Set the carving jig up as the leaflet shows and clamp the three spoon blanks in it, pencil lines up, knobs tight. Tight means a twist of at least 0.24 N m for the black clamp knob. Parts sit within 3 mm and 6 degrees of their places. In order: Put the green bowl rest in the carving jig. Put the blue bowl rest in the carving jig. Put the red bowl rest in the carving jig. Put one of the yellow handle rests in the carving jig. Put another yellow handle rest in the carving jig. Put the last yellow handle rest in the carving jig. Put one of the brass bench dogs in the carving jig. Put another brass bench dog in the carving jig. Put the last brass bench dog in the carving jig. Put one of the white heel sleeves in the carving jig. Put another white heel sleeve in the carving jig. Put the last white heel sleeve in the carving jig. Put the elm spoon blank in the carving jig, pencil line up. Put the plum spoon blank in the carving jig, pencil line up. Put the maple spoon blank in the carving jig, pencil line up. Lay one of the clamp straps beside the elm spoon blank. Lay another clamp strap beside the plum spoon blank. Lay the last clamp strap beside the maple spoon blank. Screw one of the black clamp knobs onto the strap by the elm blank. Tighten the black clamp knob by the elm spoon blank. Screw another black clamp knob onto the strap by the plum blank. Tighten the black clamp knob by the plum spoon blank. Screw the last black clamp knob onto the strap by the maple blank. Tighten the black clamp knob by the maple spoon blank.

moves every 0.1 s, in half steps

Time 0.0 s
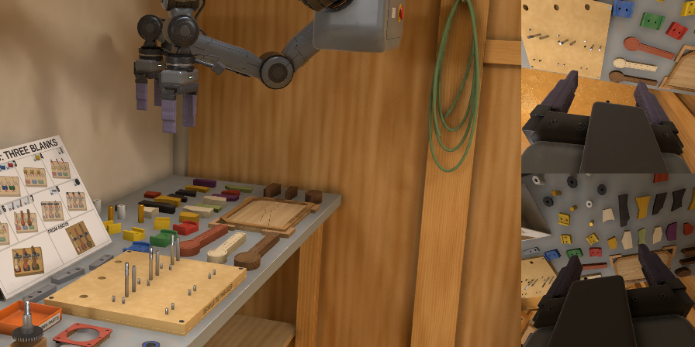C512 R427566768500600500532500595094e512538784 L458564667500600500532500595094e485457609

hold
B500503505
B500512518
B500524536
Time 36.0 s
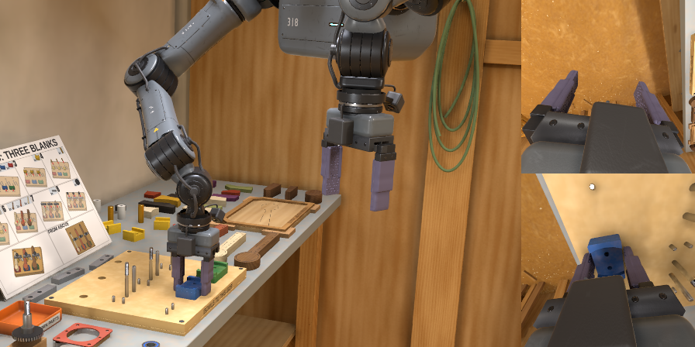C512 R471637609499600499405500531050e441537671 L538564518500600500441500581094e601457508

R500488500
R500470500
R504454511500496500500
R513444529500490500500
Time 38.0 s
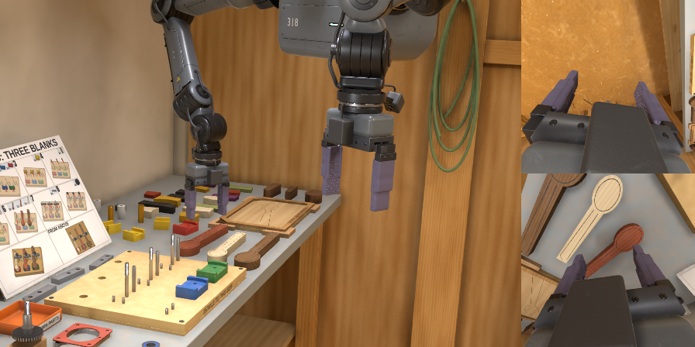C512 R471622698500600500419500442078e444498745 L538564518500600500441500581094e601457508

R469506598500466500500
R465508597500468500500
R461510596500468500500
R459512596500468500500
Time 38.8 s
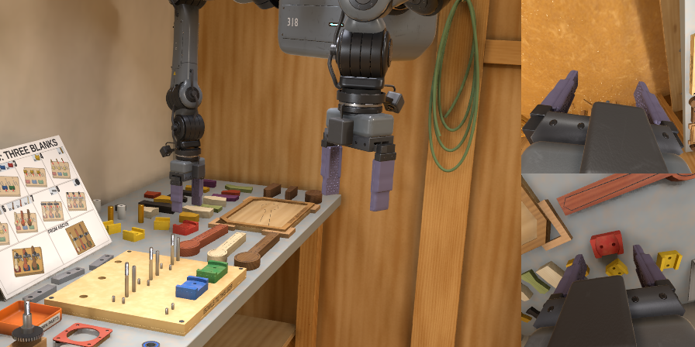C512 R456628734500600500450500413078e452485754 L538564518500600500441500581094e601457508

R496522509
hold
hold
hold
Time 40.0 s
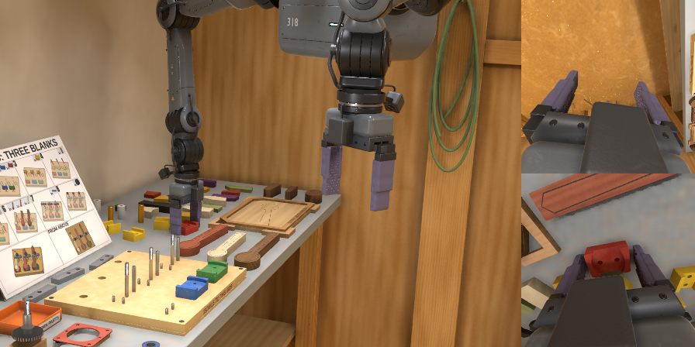C512 R455644734499600500451499413078e447499747 L538564518500600500441500581094e601457508

hold
R500498500500500500460
R500500500500500500460
R500500500500500500460
hold
R500500500500500500460
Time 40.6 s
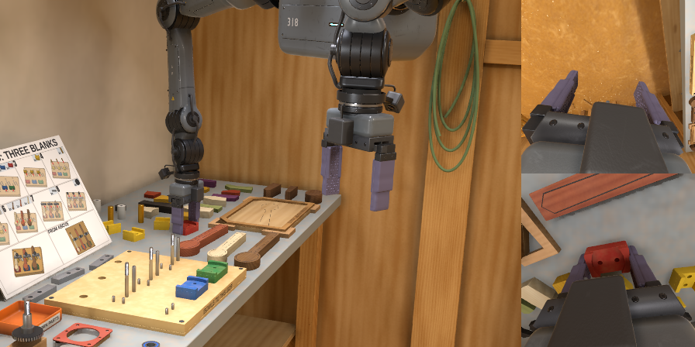C512 R456643734499600500451499413062e447499747 L538564518500600500441500581094e601457508

R500500500500500500490
R500496500500500500490
R500480500500500500490
R500460498
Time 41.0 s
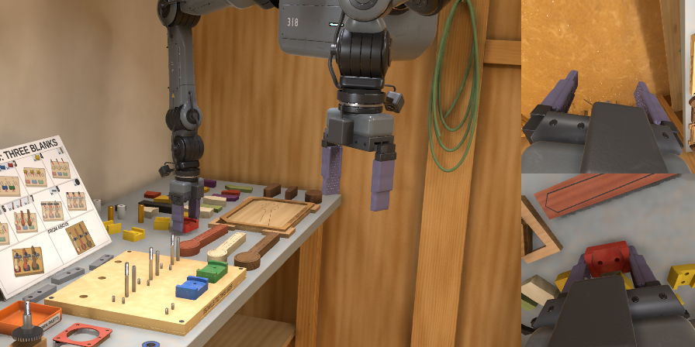C512 R456640734499600500451499413061e448497748 L538564518500600500441500581094e601457508

R507444485
R515440464500498498500
R525454436
R529472412500496500500
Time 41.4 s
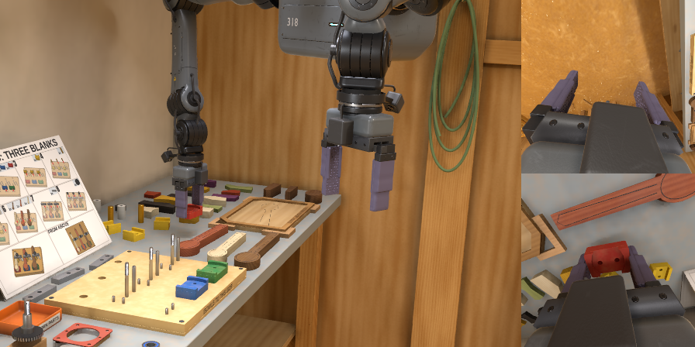C512 R459629724500600500452500412061e450489752 L538564518500600500441500581094e601457508

R534484401
R532488398500496500500
R530490398
R526490397500496500500
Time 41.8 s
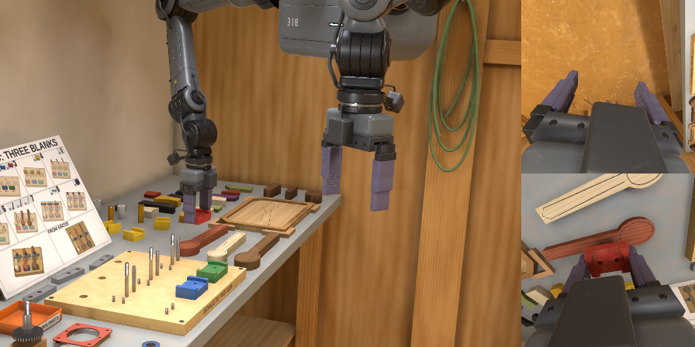C512 R466626702500600500454500411061e447495748 L538564518500600500441500581094e601457508

R522490396e465550450
R522492396500496500500
R518494396500496500500
R518494396500496498500
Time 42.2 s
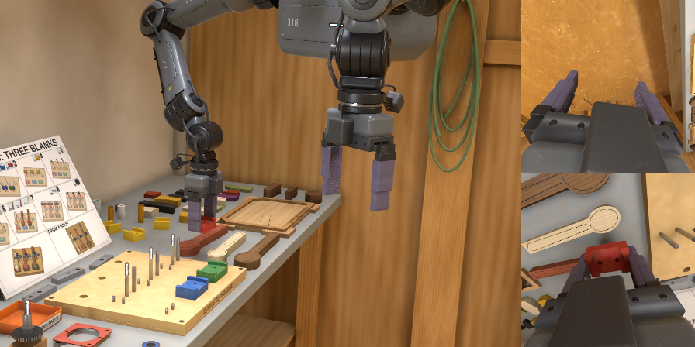C512 R471625679499600500457500410061e439507735 L538564518500600500441500581094e601457508

R514494395
R510496394500496500500
R508498396e474552391
R506496395500496500500
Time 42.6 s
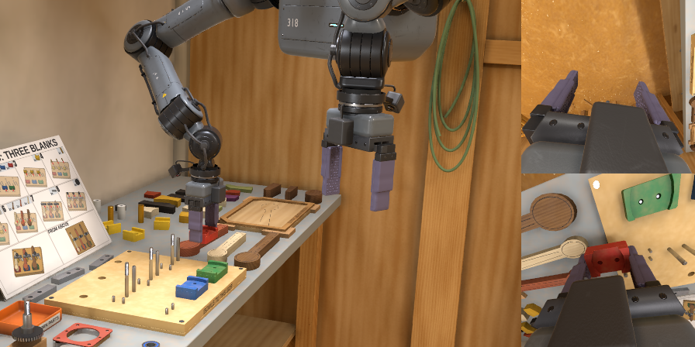C512 R473624655500600499459499409061e433520714 L538564518500600500441500581094e601457508

R502496394
R502498394502496500500
R499500392
R494500393500496500500
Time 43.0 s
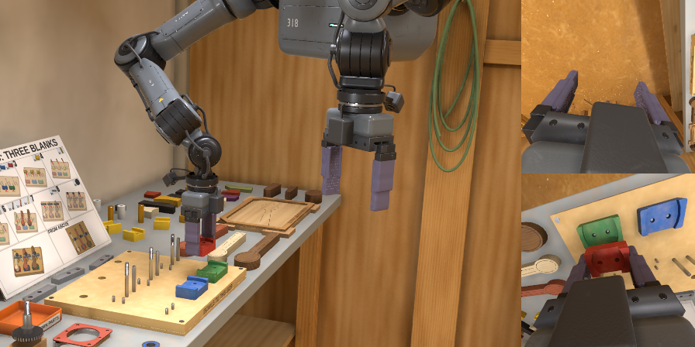C512 R473624632500600500462500408061e432527691 L538564518500600500441500581094e601457508

R492500396500496500500
R488500396500496500500
R484502395500496500500e514498409
R480504394e517494412
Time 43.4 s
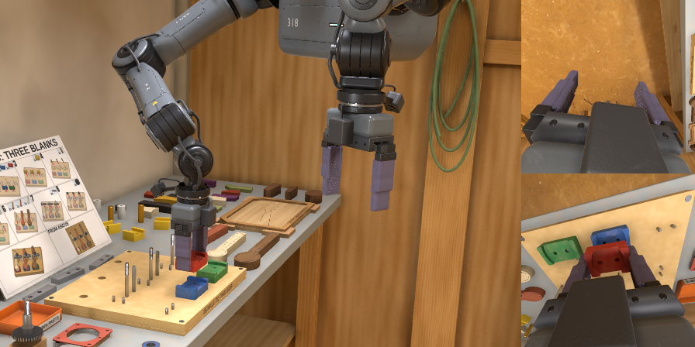C512 R470624609500600501465500406061e434529670 L538564518500600500441500581094e601457508

R477508398498496500500e522496419
R474512401498496500500
R470516413500496502500
R471520427
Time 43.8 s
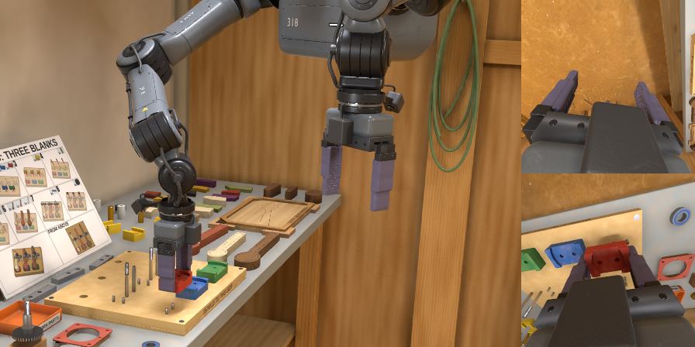C512 R464627588500600501467501405061e440528653 L538564518500600500441500581094e601457508

R482526458
R492526486498500500500
R500518500
hold
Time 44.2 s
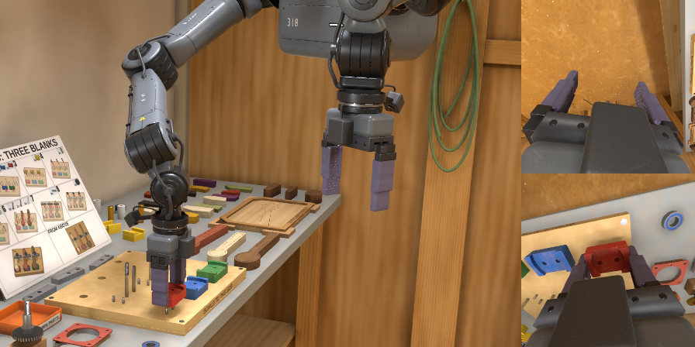C512 R462632585500600500467500406061e444529648 L538564518500600500441500581094e601457508

hold
hold
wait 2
R502504500500498500500
R502510500
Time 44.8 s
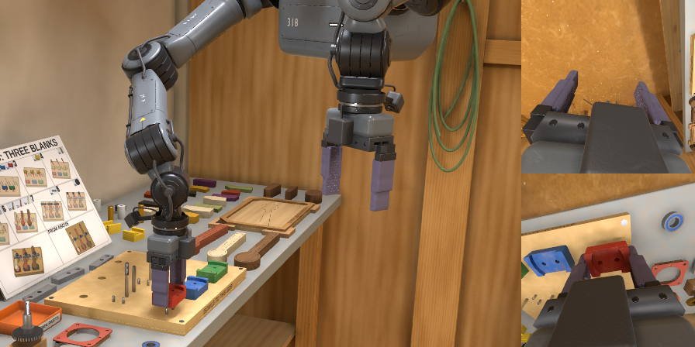C512 R462632585500600500468500405061e444529648 L538564518500600500441500581094e601457508

R502512500
R502512500
R500514500
R500514500
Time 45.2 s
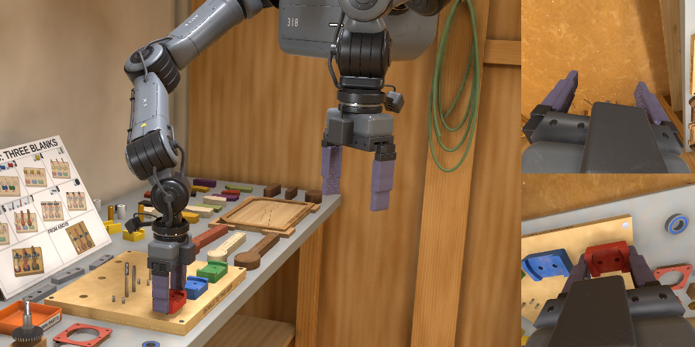C512 R463635585500600500468500405061e445530647 L538564518500600500441500581094e601457508

R500514500
R500514500
R500508500
hold
hold
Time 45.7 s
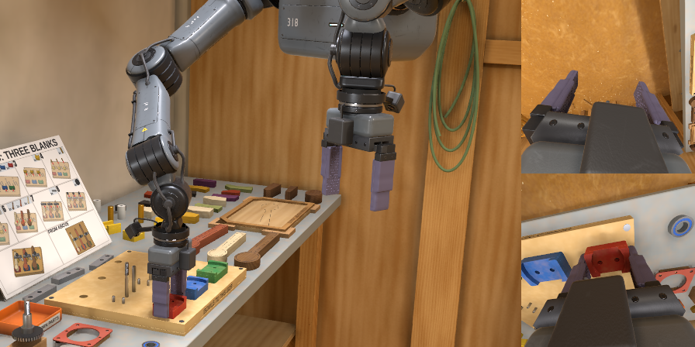C512 R463637585500600500468500405061e446531647 L538564518500600500441500581094e601457508

R500500500500500500514
R500500500500500500507
hold
hold
hold
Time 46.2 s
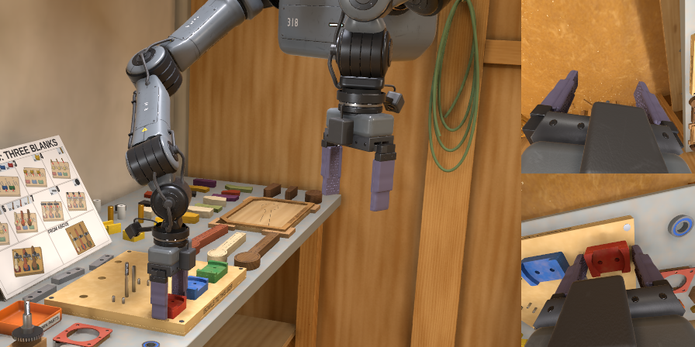C512 R463637585500600500468500405069e446531647 L538564518500600500441500581094e601457508

hold
hold
hold
R500488500
R500468500
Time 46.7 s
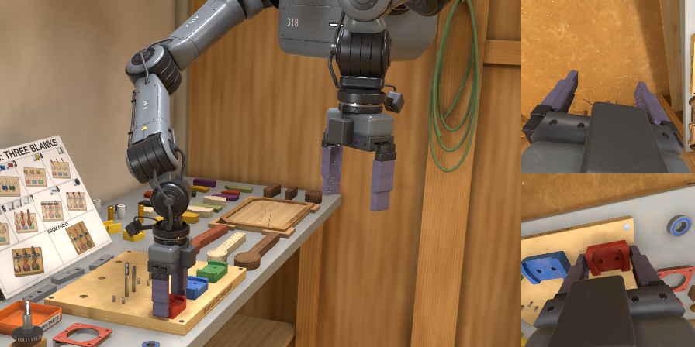C512 R463635585500600500468500405068e446531647 L538564518500600500441500581094e601457508

R496448509500496500500
R490434529500488500500
R483436558502480500488
R475452585502474500500
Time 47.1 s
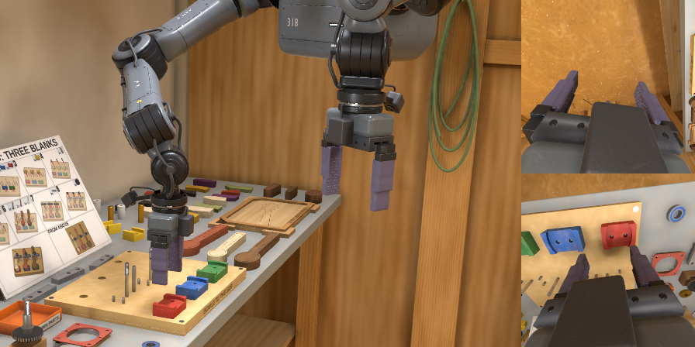C512 R461623591499600500476499403068e437526655 L538564518500600500441500581094e601457508

R470468600500470500500e446468589
R469478608500470498500e453466595
R469484606502470498500
R469488606502470498500
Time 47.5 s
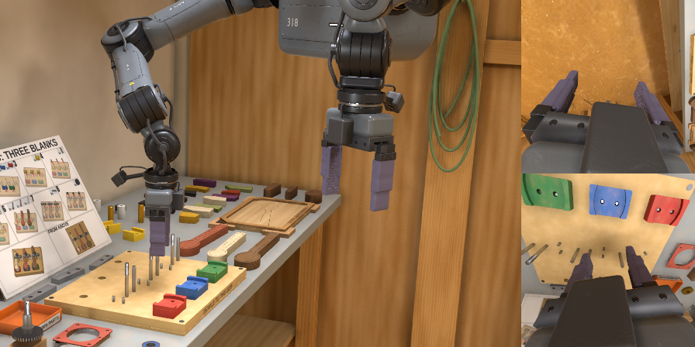C512 R453617616499600500502500400056e427519675 L538564518500600500441500581094e601457508

R469490606500470500500
R467492608500470500500
R467496608500470500500
R467496606500470500500
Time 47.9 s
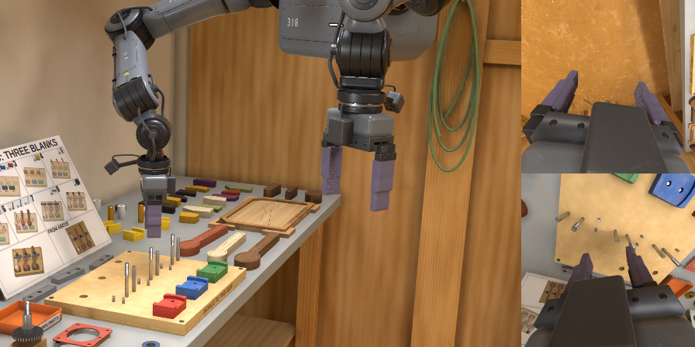C512 R446616640499600500525500403056e424512699 L538564518500600500441500581094e601457508

R469498606500472500500
R469500606500472500500
R467502608500470500500e525456592
R467504608500470498500
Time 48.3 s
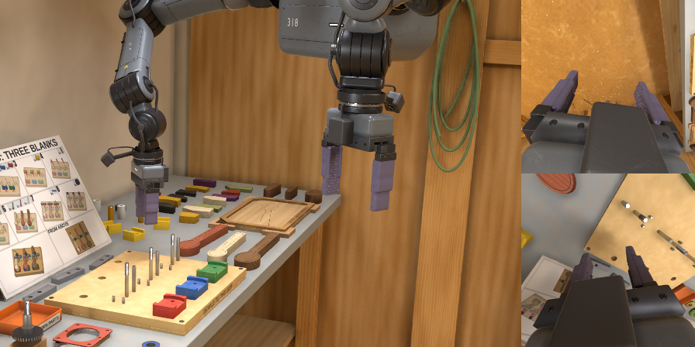C512 R439616664499600500546500411056e429503721 L538564518500600500441500581094e601457508

R467504606500470500500
R469508608500470500500
R469510606500470500500
R467512606500470500500
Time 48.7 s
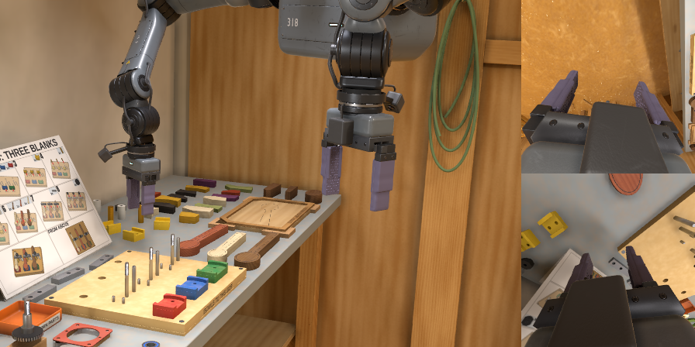C512 R432617687500600500564500424056e437495738 L538564518500600500441500581094e601457508

R469516604500470500500
R469522604500470500500
R471528596500472500500
R474538582500474500500
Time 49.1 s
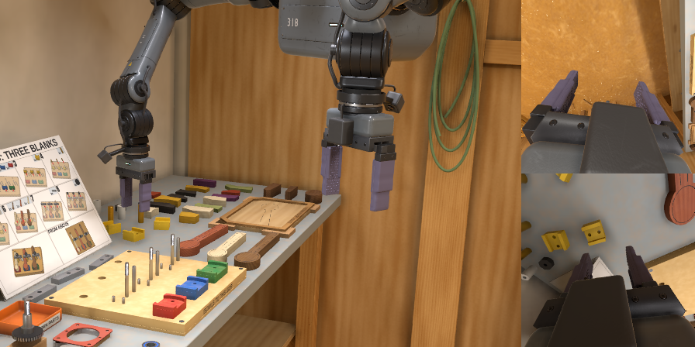C512 R426623709500600500579500439056e444490746 L538564518500600500441500581094e601457508

R483542558500480500500
R493538527500488502500
R497526507
R500512500500498500500
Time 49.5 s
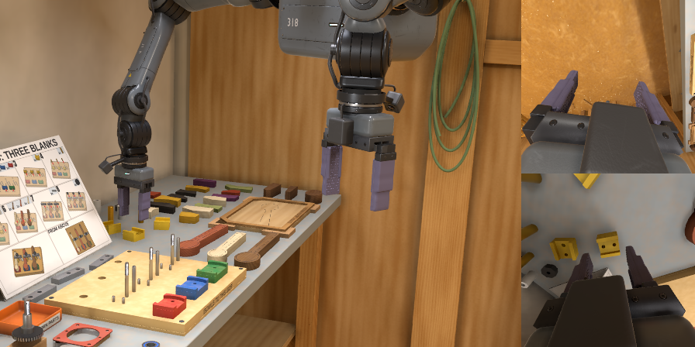C512 R424630715500600500584500446056e443493745 L538564518500600500441500581094e601457508

hold
hold
R500516500
R500534500
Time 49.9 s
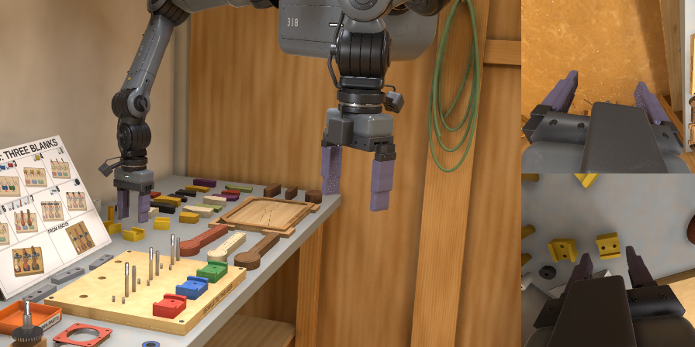C512 R424633715500600500584500446056e442494744 L538564518500600500441500581094e601457508

R500546498e479528470
R500550500
R498540498
R502528500
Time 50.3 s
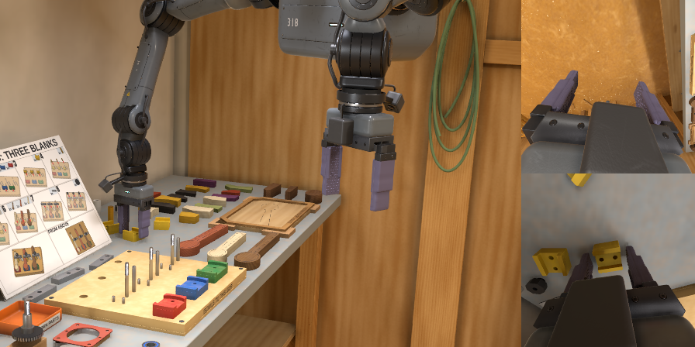C512 R424641714500600500584500446056e439501737 L538564518500600500441500581094e601457508

R500514502
hold
hold
R500498500500500500460
R500500498500500500460
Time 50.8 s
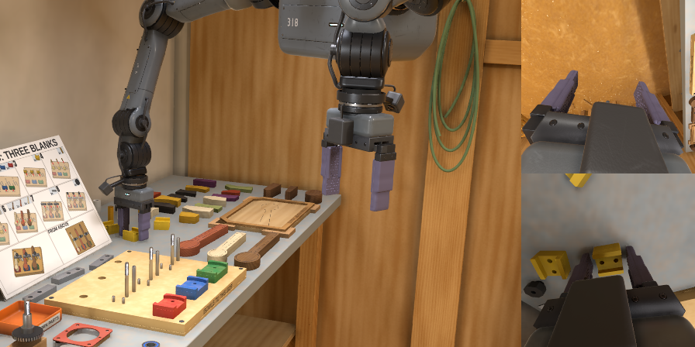C512 R424643715500600500584500446056e438502736 L538564518500600500441500581094e601457508

R498500500500500500460
R500500500500500500460
R500500500500500500460
hold
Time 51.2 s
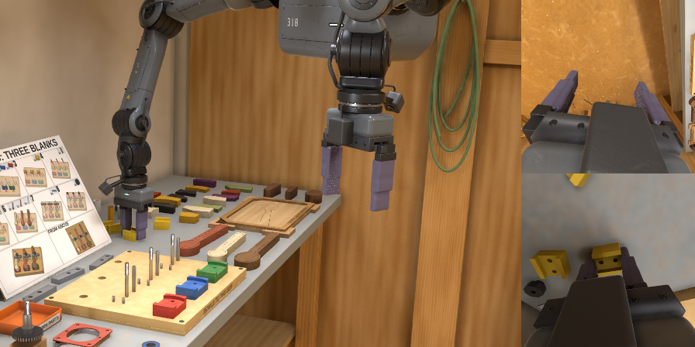C512 R424643714500600500584500446039e438502736 L538564518500600500441500581094e601457508

R500496500
R500480500
R501462496
R509450475500498500500
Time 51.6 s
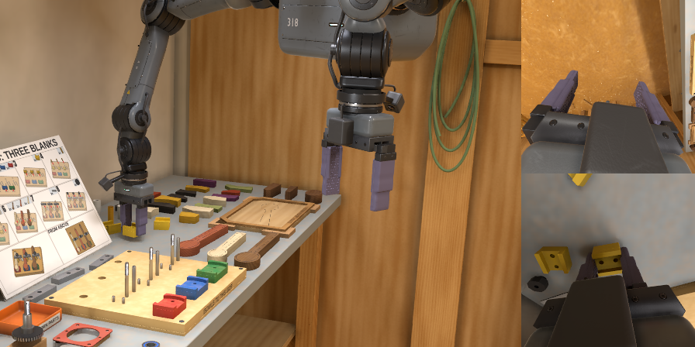C512 R424639714500600500584500446039e439499739 L538564518500600500441500581094e601457508

R522446451500494500500
R528448430500492500500
R534454421500492500500
R535460413500492500500
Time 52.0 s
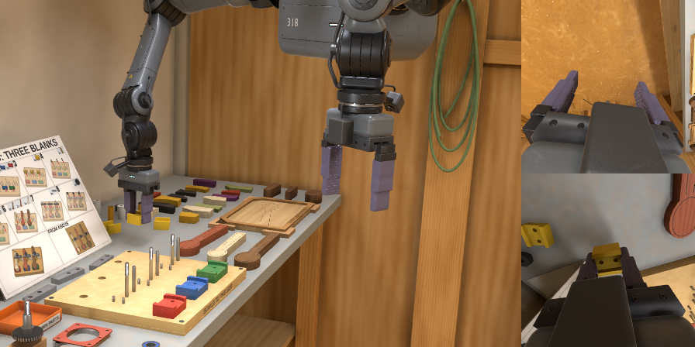C512 R430627700499600499587500451039e440495741 L538564518500600500441500581094e601457508

R538464412500492498500
R536466409500492498500
R536468411502492500500
R538470410500490500500e468518447
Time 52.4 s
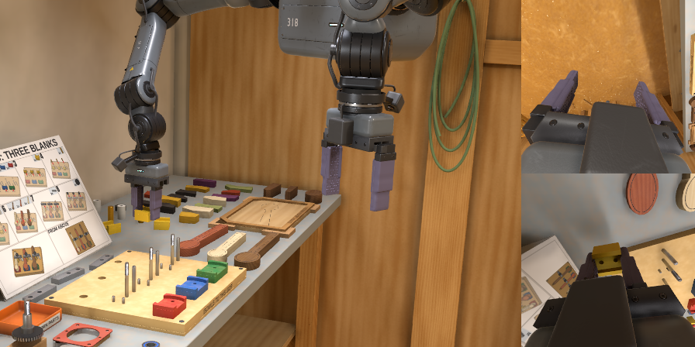C512 R438620681499600500590501456039e435498735 L538564518500600500441500581094e601457508

R538474408500490500500e463518440
R538476408500492500500e463524428
R540478408500492498500
R538482408500492500500
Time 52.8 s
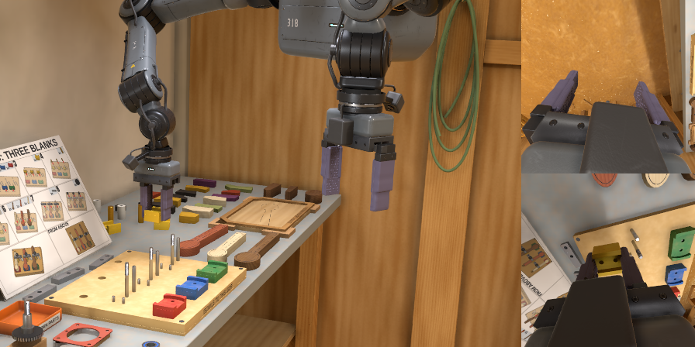C512 R446614660500600500593500463039e428502720 L538564518500600500441500581094e601457508

R536494411500492500500
R531522427500494500500
R523552447500496500500
R513568474500496500500
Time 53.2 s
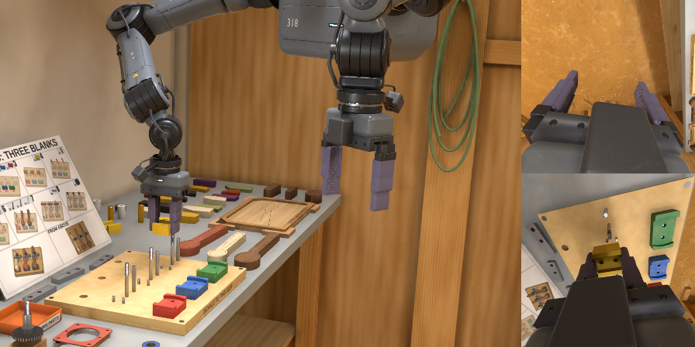C512 R452617645499600500594500467039e425511702 L538564518500600500441500581094e601457508

R503570493500498500500
R498556502
R500536500
R500518500
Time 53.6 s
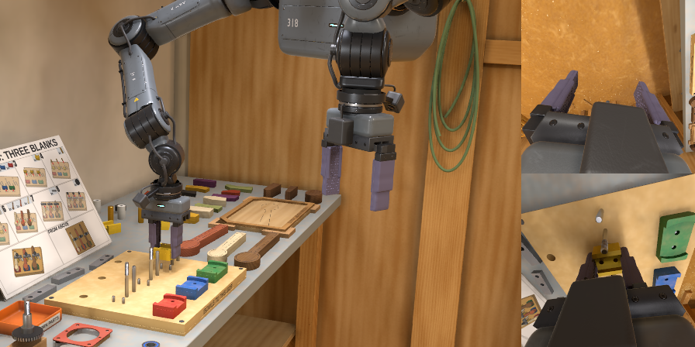C512 R453631643500600500595500468039e427517698 L538564518500600500441500581094e601457508

hold
hold
hold
R500502500
R500508498
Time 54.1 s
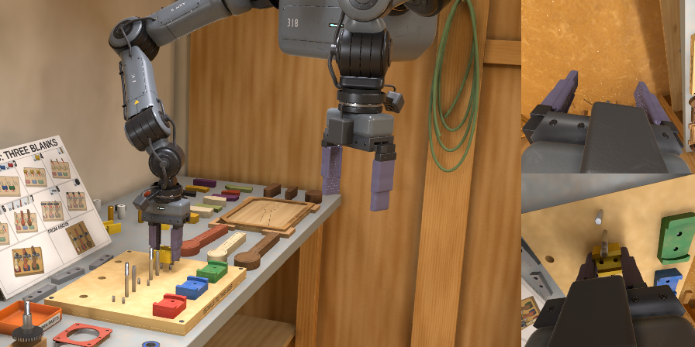C512 R453632643499600500595501468039e427518698 L538564518500600500441500581094e601458508

R502512498e500500492
R502512500
R498512500
R500514502
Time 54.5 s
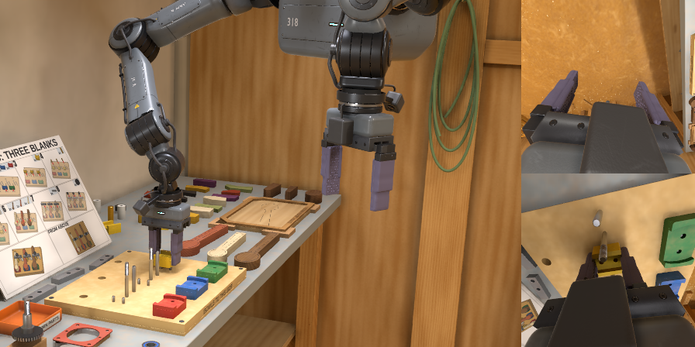C512 R453635643500600500595500468039e427519697 L538564518500600500441500581094e601457508

R500514500
R500514500
R500510500
hold
